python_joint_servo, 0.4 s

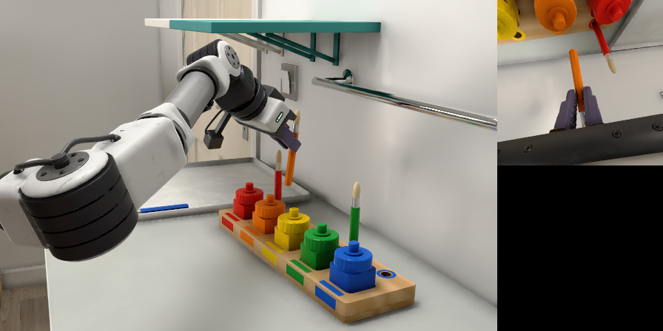R joints 60 96 -70 113 -105 64 -137, 829 42 184, 71 30 -64, -32 94 8, 12. Torso joints 594. Base. Camera 414 -840 402, 35 90 -26, 93 -36 1
arm.servo_j([1.039, 1.668, -1.228, 1.969, -1.837, 1.109, -2.398])
arm.gripper.move(0.012)
torso.move(0.594)
base.move(0.000, 0.000, 0.000)

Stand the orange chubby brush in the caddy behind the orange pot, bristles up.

arm.servo_j([1.048, 1.610, -1.326, 1.982, -1.967, 1.023, -2.459])
arm.gripper.move(0.007)
